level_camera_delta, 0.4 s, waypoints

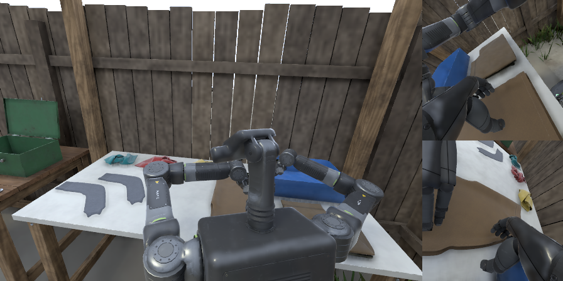R 290 575 831, 10 99 -5, -87 12 47, 67, tips 15 6 125, 21 87 126, 4 88 125, -13 87 122, -27 87 110. L 219 565 669, 0 100 0, -100 0 -9, 66, tips 15 -6 124, 21 -87 126, 4 -87 126, -13 -88 122, -27 -87 110. Base. Camera 641, 1 35 94, 100 -4 0

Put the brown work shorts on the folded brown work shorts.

R500503451509526512501t500501500i500500500m500500500r500500500l499503499 L366501581501463497501t500499500i500500500m500500500r500500500l499497499 B500500500
